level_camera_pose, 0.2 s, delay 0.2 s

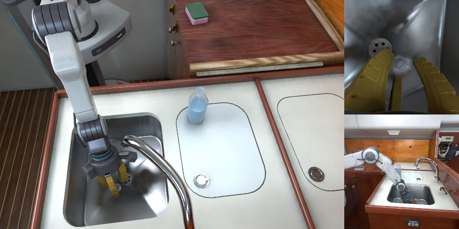R -179 786 209, 13 91 -39, 27 -41 -87, 43. Camera 1526, 1 85 53, 100 -1 0
R455697302513591461527459413043

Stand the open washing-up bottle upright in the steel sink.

R457675309517587453522450416046
